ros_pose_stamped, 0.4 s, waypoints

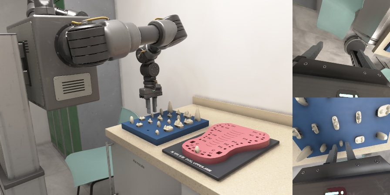R 508 -4 65, 0 -1 -100, -100 6 0, 26. L 413 457 268, 0 0 -100, 0 -100 0, 110. Base. Camera -233 -853 400, 62 75 -23, 76 -65 -5
right_pose: {position: {x: 0.5078, y: -0.0035, z: 0.0647}, orientation: {x: 0.684, y: -0.730, z: 0.002, w: 0.003}}
right_gripper: {position: 0.0260}
left_pose: {position: {x: 0.4134, y: 0.4573, z: 0.2679}, orientation: {x: -1.000, y: 0.001, z: 0.000, w: 0.000}}
left_gripper: {position: 0.1100}
base: {forward: 0.0000, left: 0.0000, turn_left: 0.000}

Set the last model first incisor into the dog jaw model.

right_pose: {position: {x: 0.5078, y: -0.0042, z: 0.0405}, orientation: {x: 0.684, y: -0.730, z: 0.002, w: 0.002}}
left_pose: {position: {x: 0.4135, y: 0.4571, z: 0.2680}, orientation: {x: -1.000, y: 0.001, z: 0.000, w: 0.000}}
